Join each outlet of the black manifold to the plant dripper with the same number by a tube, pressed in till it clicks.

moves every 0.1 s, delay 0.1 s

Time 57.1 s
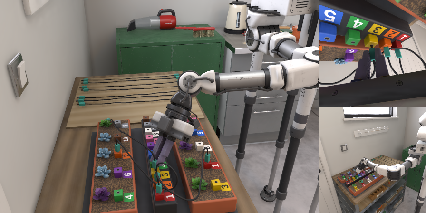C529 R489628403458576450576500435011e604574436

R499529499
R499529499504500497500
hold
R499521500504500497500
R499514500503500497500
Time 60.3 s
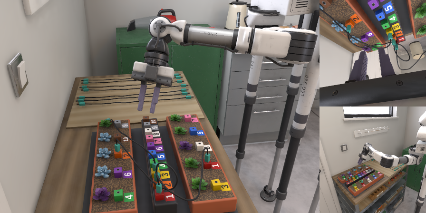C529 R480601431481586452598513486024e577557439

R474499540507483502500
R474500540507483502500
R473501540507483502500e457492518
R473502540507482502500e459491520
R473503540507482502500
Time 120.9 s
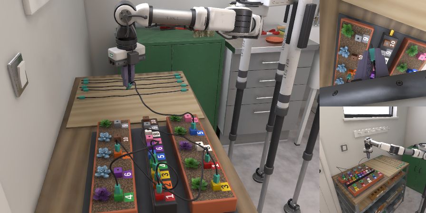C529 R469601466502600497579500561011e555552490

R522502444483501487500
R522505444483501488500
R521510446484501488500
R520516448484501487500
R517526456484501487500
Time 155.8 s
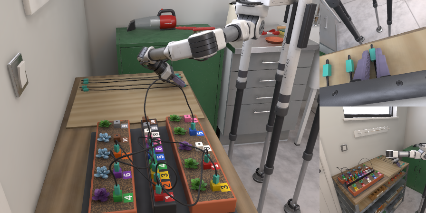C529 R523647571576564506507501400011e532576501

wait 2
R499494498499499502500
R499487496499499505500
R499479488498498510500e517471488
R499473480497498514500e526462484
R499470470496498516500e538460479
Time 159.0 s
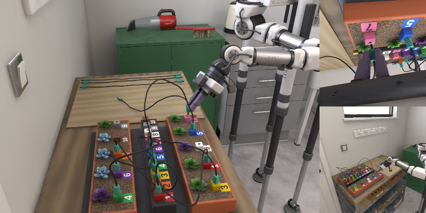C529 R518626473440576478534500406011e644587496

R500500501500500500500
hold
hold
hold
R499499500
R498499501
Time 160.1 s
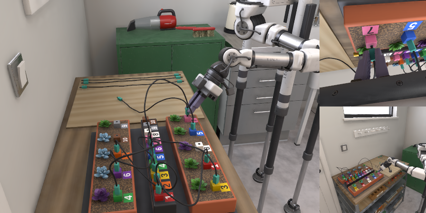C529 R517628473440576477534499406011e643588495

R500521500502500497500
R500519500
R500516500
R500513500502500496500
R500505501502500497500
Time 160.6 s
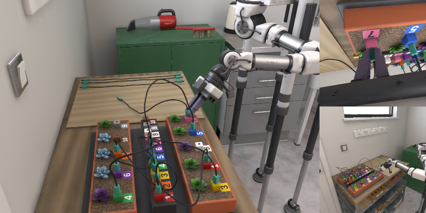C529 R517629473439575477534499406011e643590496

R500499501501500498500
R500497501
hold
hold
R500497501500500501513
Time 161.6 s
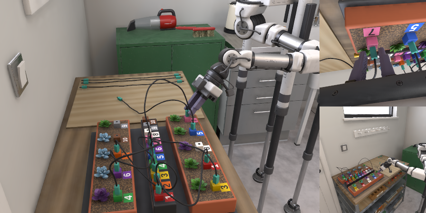C529 R517628474439576478534499406024e643589496

R502499500
R506494502
R510487504501499499500
R514480505503497499500
R513474506506495499500
R509471506510492498500
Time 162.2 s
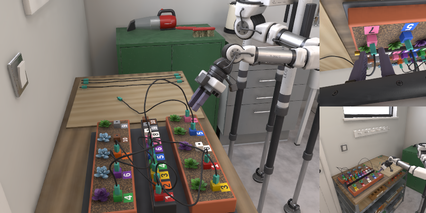C529 R522622475441577478537502407024e647583498

R502470506513489497500
R496471507514488496500
R490473510515488496500
R485477513515487496500
R481481516515487496500
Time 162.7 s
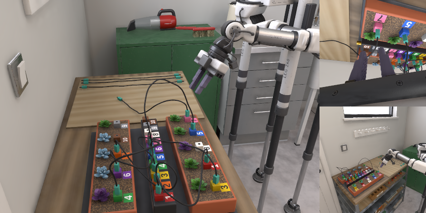C529 R521607479450585487555520419024e638570492

R477486517515488496500
R475491518515488497500
R474494519514488497500
R474497520514487496500
R473500520515487496500
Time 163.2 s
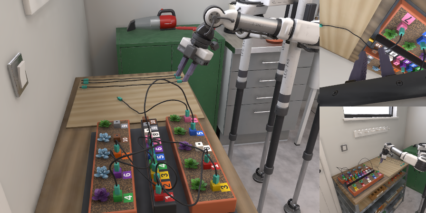C529 R510602488457590499572533439024e625564486

R473504520515488497500
R473506520515488497500
R474508520515488496500
R474510520514487496500
R475512519514487497500
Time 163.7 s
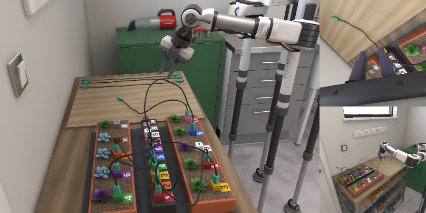C529 R496604499463592515586540467024e607563481

R475512519515488497500
R475514518515488497500
R475515518515487497500
R476515518515487496500
R476515517514488496500
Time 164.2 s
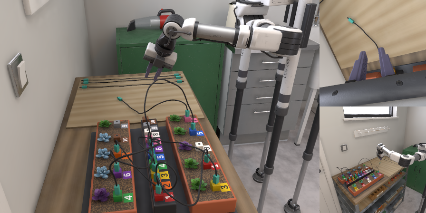C529 R482611510464588533593537502024e591569479

R476516517514488497500
R476517518515487497500
R477517517515487497500
R477517517514488497500
R477517517514488496500
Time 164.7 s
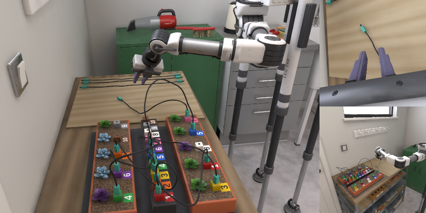C529 R471619518462581545592527529024e583577479

R477517516515487496500
R477518516515487497500
R478520516515488497500
R480522515513489497500
R483524513511490497500
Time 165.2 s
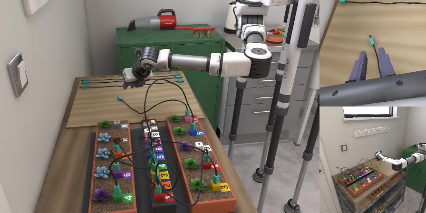C529 R459629527456570557584509554024e574588481

R488522510507493498500
R493516506504496499500
R496509503
R499504501
hold
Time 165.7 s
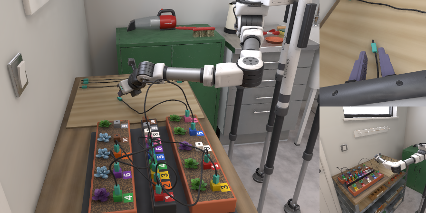C529 R453638532452564560578499563024e571595483

hold
R500500500
R499503502
R496507506
R493512510500500501500
R491518513
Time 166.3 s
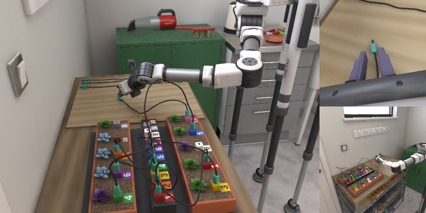C529 R452640534452564560578499563024e569597484

R492518512
R494513508
R496506504
hold
hold
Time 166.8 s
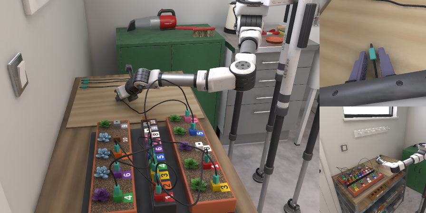C529 R449647538452564560578500563024e566599486

R500500500500500500476
hold
hold
hold
hold
hold
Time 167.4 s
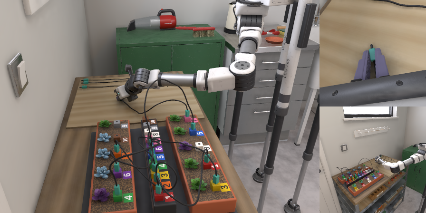C529 R449647538452564560578500563011e566599486

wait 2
R501493498498500498500
R502484495495500496500
R505473488490501493500
R508465481487501491500
R511461473485501489500
R513461466485502488500
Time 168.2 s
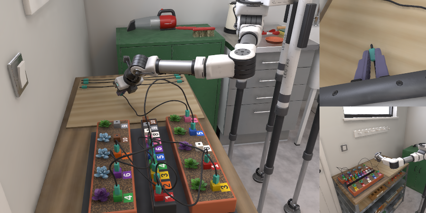C529 R451635532460577549578501562011e563579483

R514462461484502488500
R515464459484502488500
R516466459484501488500
R516467457484501488500
R517470454484501488500
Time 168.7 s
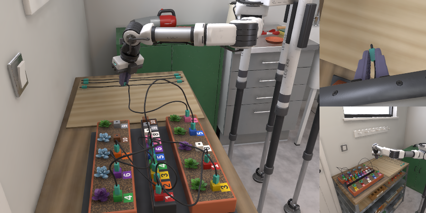C529 R459616511479595525580502560011e561556486

R518473452484502488500
R518477450483502488500
R519481448483501488500
R520487446484501488500
R520492446484502488500
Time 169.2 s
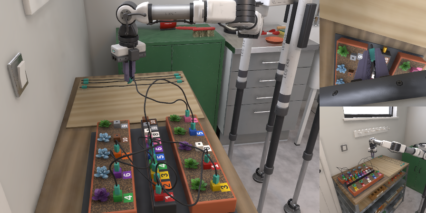C529 R468603484501600496582502557011e558544491

R520498445483502488500
R520503445483501488500
R519510447483501488500
R518517450484502488500
R515528457484502488500
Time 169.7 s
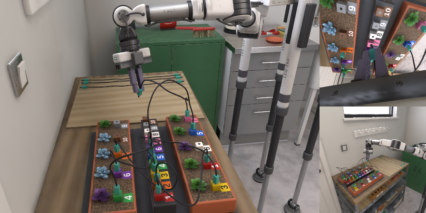C529 R478605456521592467584500554011e554544493

R512536466484502489500
R508540478487501491500
R504538487490501493500
R502528494494501496500
R500517498
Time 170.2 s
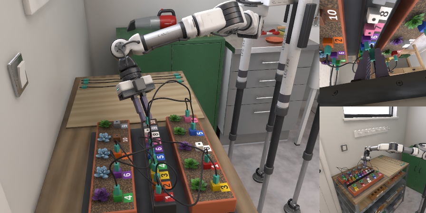C529 R483622442534577447585499552011e548553493

R500508500
hold
hold
hold
hold
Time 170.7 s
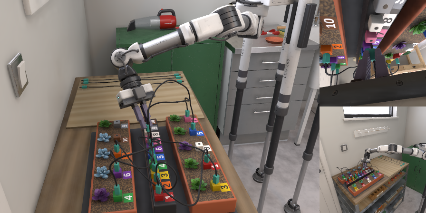C529 R483625442534577446585499552011e548554493

hold
R501503499
R502505499
R502508499
R501510499
R500515499
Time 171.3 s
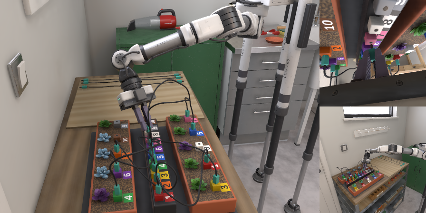C529 R483628442534577446585499552011e548556493

R500519500502500501500
R500525500
R500530499504500502500
R500531499
hold
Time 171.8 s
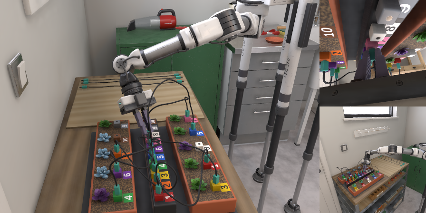C529 R483631442534576445585500552011e547558493

R500521500504501501500
R500514500504501500500
R500506500503500500500
R500499500501500500500
R500497500
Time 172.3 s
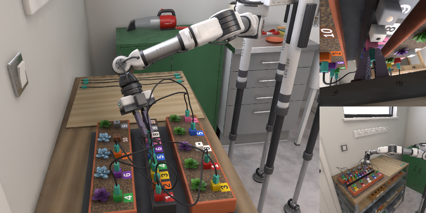C529 R483631442534576445585500552011e548557493

hold
hold
R500497500
R500497500500500499513
hold
hold
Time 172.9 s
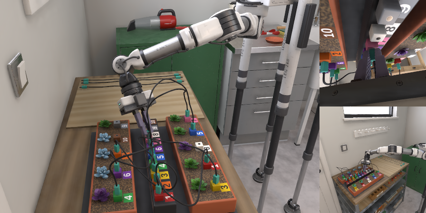C529 R483631442534577446585499552011e548557493

hold
hold
hold
R499500502
R497496505
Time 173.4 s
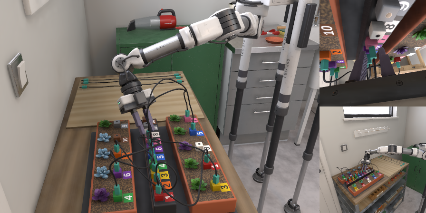C529 R483630442534577446585499552024e547557493

R495487509501501500500
R492479513503503499500
R492471515506505497500
R494466515509508496500
R498464516511510495500
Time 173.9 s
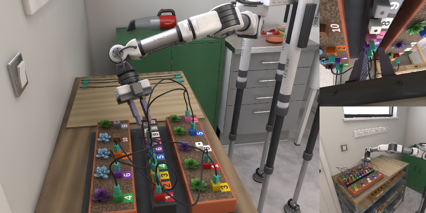C529 R480620447534579448588493547024e547550495

R501464520512512494500
R503469526513512494500
R505476532513512493500
R506483537514512493500
R507489541514512493500
